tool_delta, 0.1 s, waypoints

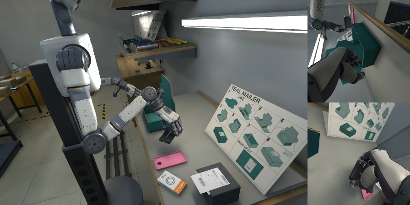R 38 520 700, 0 100 0, 88 0 -47, 55, tips 16 8 125, 21 78 125, 4 77 125, -13 76 121, -28 88 110. L -146 515 1116, 79 58 20, -25 0 97, 26, tips 15 -27 124, 21 -67 125, 3 -67 125, -13 -68 122, -28 -70 109. Base. Camera 1540, -5 45 89, 99 11 0

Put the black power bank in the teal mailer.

R505445492500500498485t500520498i500490499m500492499r500498500l500501500 L500500500499500500501t500501500i500500500m500500500r500500500l500500500 B500500500
